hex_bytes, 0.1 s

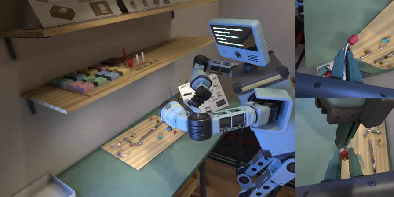R 122 689 1200, -67 74 -6, -68 -58 45, 15. L 88 723 1186, 27 84 46, -89 3 45, 6. Base. Camera 916, -5 40 92, 99 12 0

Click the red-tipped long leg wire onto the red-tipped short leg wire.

800800800800800800FFF800800800800800800CCD800800800
